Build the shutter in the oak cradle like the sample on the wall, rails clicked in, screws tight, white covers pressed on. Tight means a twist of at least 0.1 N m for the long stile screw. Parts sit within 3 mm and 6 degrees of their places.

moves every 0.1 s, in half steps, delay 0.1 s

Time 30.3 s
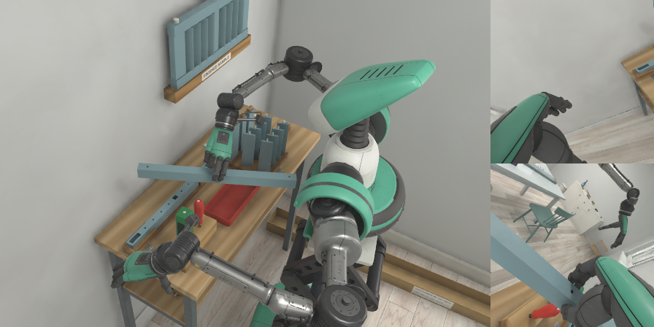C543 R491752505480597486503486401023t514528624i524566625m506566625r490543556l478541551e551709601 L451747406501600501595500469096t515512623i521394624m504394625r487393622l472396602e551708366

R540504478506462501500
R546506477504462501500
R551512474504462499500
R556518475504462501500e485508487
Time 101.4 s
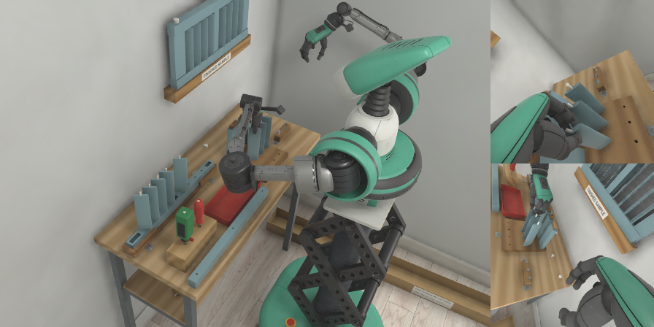C543 R577746676500600500404500471037t514521624i524573625m506574626r490540566l478539560e665717638 L521784601500600499484499401005t516462624i521442624m504443623r490460567l478461560e503738494

L500478500
L498458499
L487456489500498500500
L472466476500496498500
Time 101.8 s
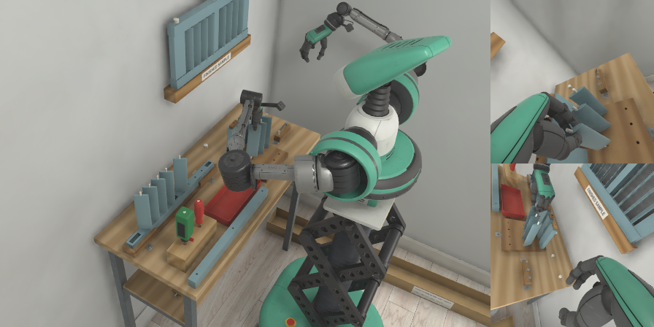C543 R577746676500600500404500471037t514521624i524573625m506574626r490540566l478539560e665717638 L521778601500600499484499401005t516462624i521442624m504443623r490460567l478461560e503736495

L447472459500496498500e488482458
L427474443498496499500
L416478431498496499500
L414478430498494499500
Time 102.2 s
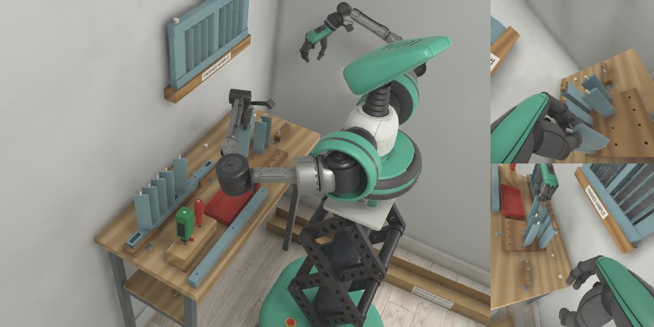C543 R577746676500600500404500471037t514521624i524573625m506574626r490540566l478539560e665718638 L509773591501600499487499401005t516462624i521442624m504443623r490460567l478461560e501733486

L412484430498490499500
L412486432496488499500
L412490432495490497500e502486454
L410492433497492497500e503486458
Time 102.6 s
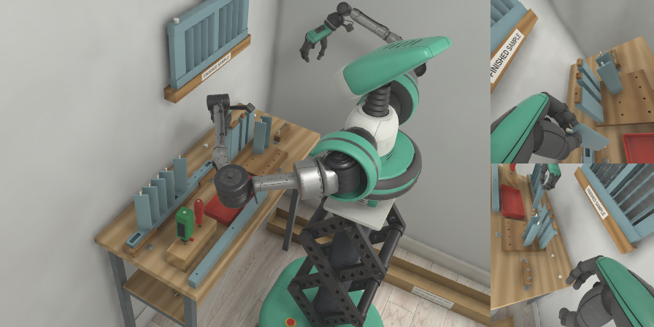C543 R577746676500600500404500471037t514521624i524573625m506574626r490540566l478539560e665718638 L491770577502600497494497400005t516462624i521442624m504443623r490460567l478461560e500732474

L410494433498494499500
L412496432498494500500
L415498434498496500500
L420502441498496499500
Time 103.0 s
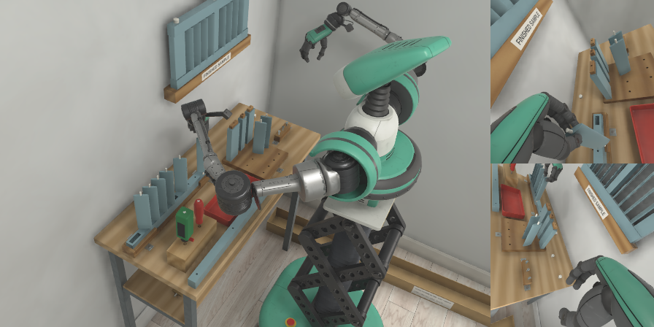C543 R577746676500600500404500471037t514521624i524573625m506574626r490540566l478539560e665718638 L472769563503600496499496400005t516462624i521442624m504443623r490460567l478461560e501730466

L443504458
L467506475500498500500
L487508489
L497508497498498500500
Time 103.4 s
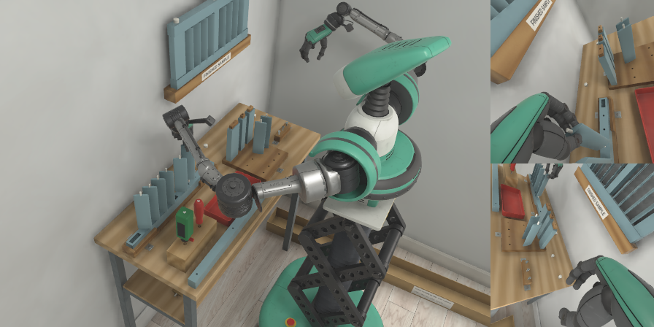C543 R577746676500600500404500471037t514521624i524573625m506574626r490540566l478539560e665718638 L461770555504600495501495400005t516462624i521442624m504443623r490460567l478461560e501730464

L500506500
hold
hold
hold
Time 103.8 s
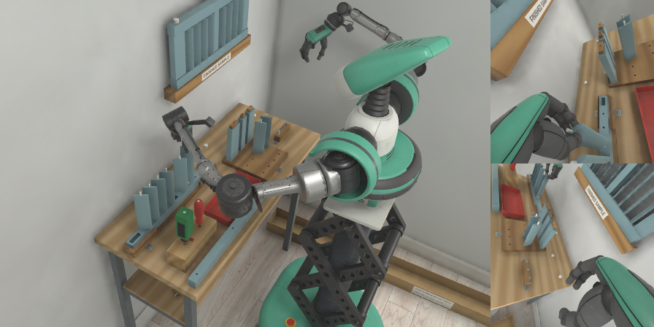C543 R577746676500600500404500471037t514521624i524573625m506574626r490540566l478539560e665718638 L461771555504600495501494400005t516462624i521442624m504443623r490460567l478461560e501730464

L502504508
L503508514
L503510512
L499506504
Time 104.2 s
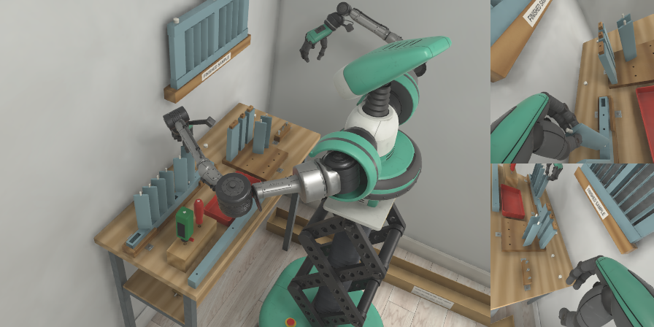C543 R577746676500600500404500471037t514521624i524573625m506574626r490540566l478539560e665718638 L462772557504600494501494400005t516462624i521442624m504443623r490460567l478461560e501731465

L498506500
L498506500
L500512498502502501500
L501516496504502501500
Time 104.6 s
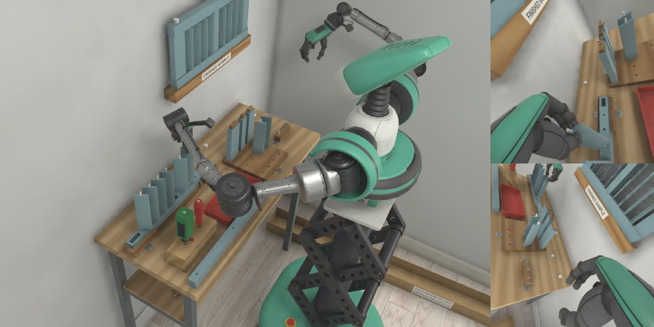C543 R577746676500600500404500471037t514521624i524573625m506574626r490540566l478539560e665718638 L461774557504600495501495400005t516462624i521442624m504443623r490460567l478461560e501731466

L502518489506504501500
L501514487506506501500
hold
L500502498502502500500
